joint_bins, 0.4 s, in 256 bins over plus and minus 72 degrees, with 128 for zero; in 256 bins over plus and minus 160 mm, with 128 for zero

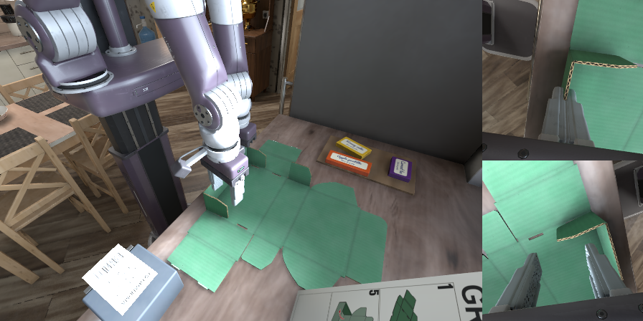R joints -2 34 34 90 7 23 -83, 440 -163 104, -2 5 -100, -98 19 3, 55. L joints -33 39 35 90 -1 15 -55, 371 -8 62, 0 1 -100, 100 3 0, 2. Torso joints 950. Base. Camera 653 -429 497, -41 63 -66, 85 53 -2

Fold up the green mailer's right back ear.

138 131 124 123 138 137 138 171 128 128 128 128 128 128 128 0 128 128 128 128
